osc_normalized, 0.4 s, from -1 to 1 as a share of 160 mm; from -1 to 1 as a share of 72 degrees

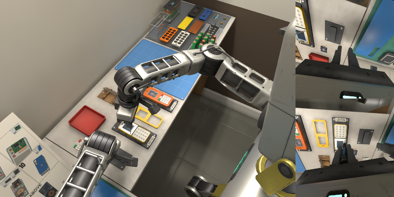R 452 30 108, 0 0 -100, -45 89 0, 16. L 428 177 61, 20 -7 -98, -22 97 -11, 20. Base. Camera 160 307 759, 38 -48 -79, -76 -65 3

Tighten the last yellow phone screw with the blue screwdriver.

[0.004, 0.010, 0.000, 0.001, 0.001, -0.694, 1.00, 0.000, 0.000, 0.000, 0.000, 0.000, 0.000, 0.63, 0.000, 0.000, 0.000]
